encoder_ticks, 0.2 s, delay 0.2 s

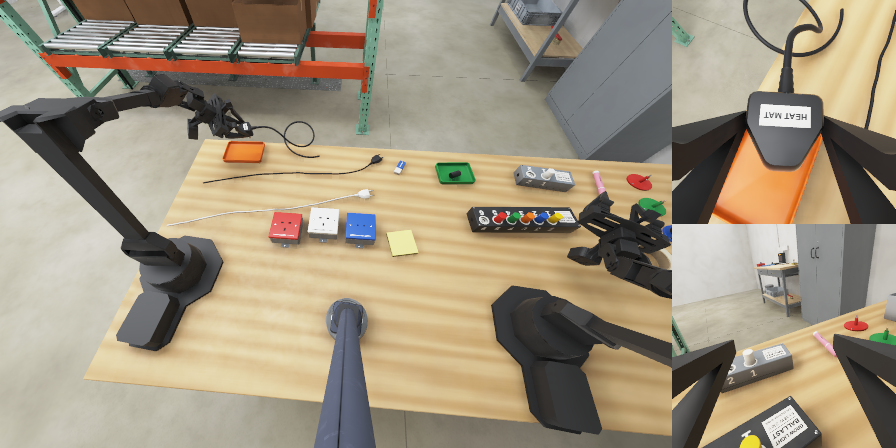R joints -32 -28 166 164 42 14, 345 -603 178, 93 -36 -11, -37 -93 -6, 66. L joints -8 12 104 43 53 86, 519 420 118, 35 -50 -79, -88 -47 -9, 49. Camera -94 11 652, 50 8 -86, 16 -99 0
1685,1727,3933,3914,2529,2212,66,1960,2184,3228,2537,2656,3023,49

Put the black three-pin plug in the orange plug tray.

1685,1727,3933,3914,2529,2212,66,1959,2285,3128,2455,2744,3008,44
